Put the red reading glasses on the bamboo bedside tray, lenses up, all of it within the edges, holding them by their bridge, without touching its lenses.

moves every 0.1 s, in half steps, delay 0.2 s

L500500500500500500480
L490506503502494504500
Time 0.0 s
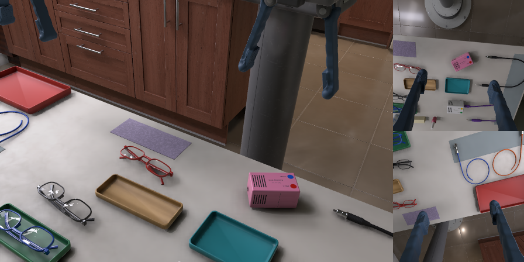C536 R416571425500600500419500558124e414527506 L534570376500600500581500442124e616519362

L472514508506484508460
L451524515515468515500
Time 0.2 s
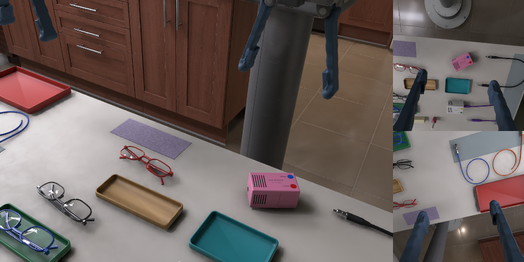C536 R416571425500600500419500558124e414527506 L534570376499600500582501443124e615519362

L429534520521456521460
L413544525528446524460
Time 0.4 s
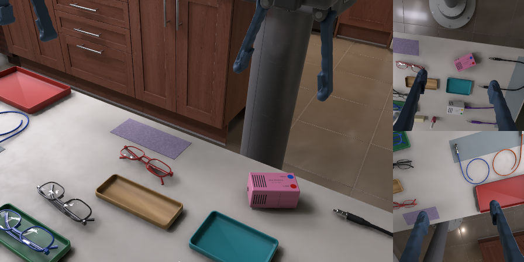C536 R416571425500600500419500558124e414527506 L530572377496600504586506450115e614522362

L404550528534440526460
L398554528538436526470
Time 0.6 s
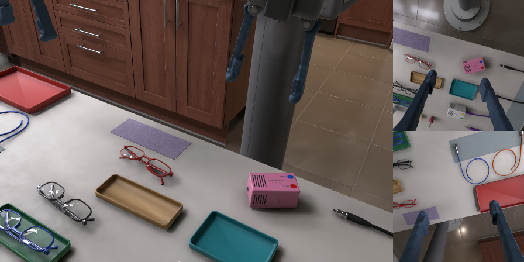C536 R416571425500600500419500558124e414527506 L523576379488599510592515465075e612529361

L398556528542436523466e471614518
L398558528545438521500
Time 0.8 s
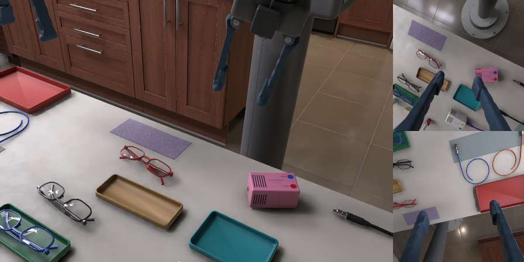C536 R416571425500600500419500558124e414527506 L514580382478596518596525486045e609538362

L400560528549440519500
L402562528553442517500
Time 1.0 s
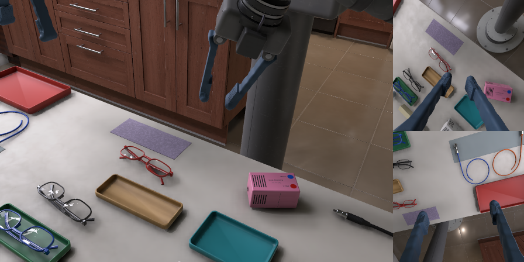C536 R416571425500600500419500558124e414527506 L504585385468591526595531509025e606548364

L404566528555444515500
L407572526559446512500
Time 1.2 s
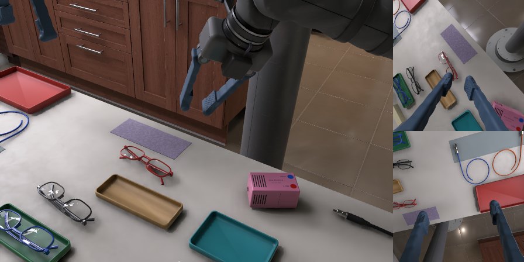C536 R416571425500600500419500558124e414527506 L495591387458584534590532531025e603558367

L413576523561448510500
L425578521559454506500e476608572
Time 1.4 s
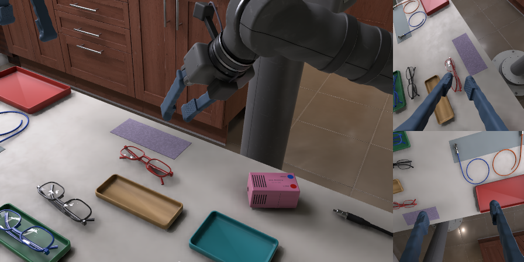C536 R416571425500600500419500558124e414527506 L487597390450576541582527551025e600568372

L443574516554462505500
L463564512544470503500
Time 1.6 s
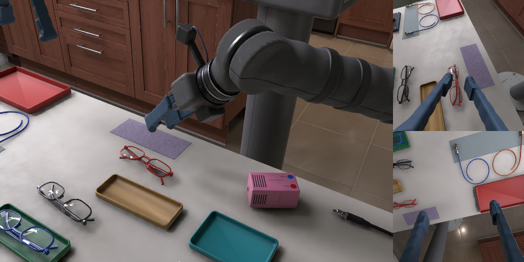C536 R416571425500600500419500558124e414527506 L480604392442567546573517567025e598578378

L478550505532478504500
L490532503518488503500
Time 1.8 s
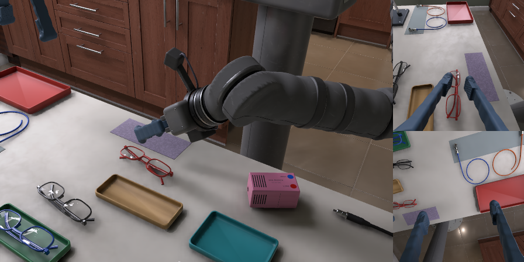C536 R416571425500600500419500558124e414527506 L476610393437559550565506575025e596585384

L496516500508494501500
hold
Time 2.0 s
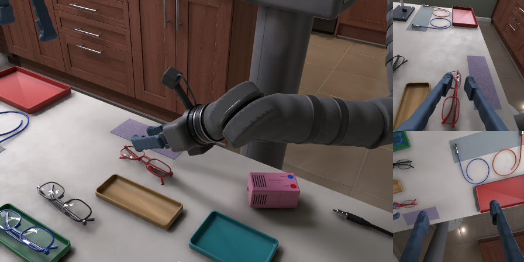C536 R416571425500600500419500558124e414527506 L475614393434555551562501579025e596588386

hold
hold
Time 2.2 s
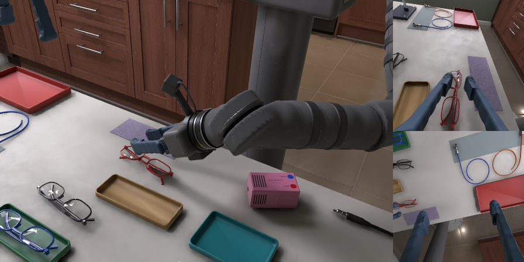C536 R416571425500600500419500558124e414527506 L474614394433554551561500579025e596588387

L500508500
L500518500
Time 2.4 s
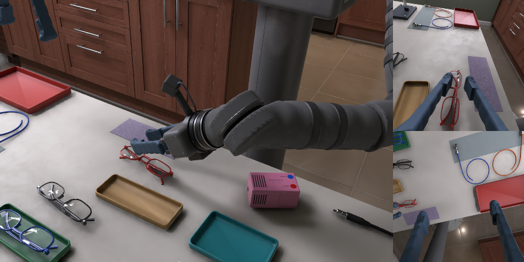C536 R416571425500600500419500558124e414527506 L474614393433554551561500579025e596588387

L500526502
L500528502
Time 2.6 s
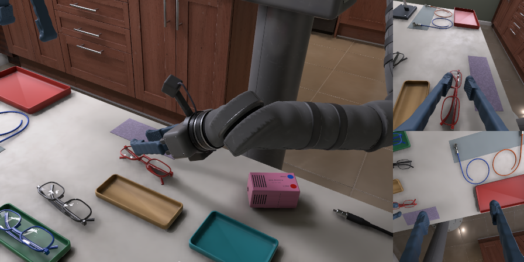C536 R416571425500600500419500558124e414527506 L474616393433554551561500579025e596589387

L500526502
L500522500
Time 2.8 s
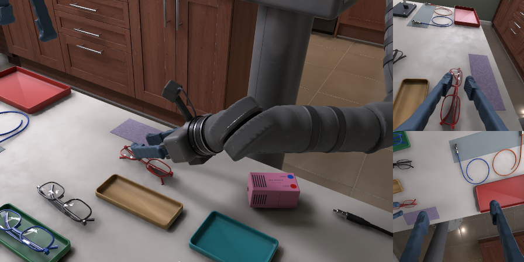C536 R416571425500600500419500558124e414527506 L474618394433554551561500579025e596589388

L500516500
L500510500
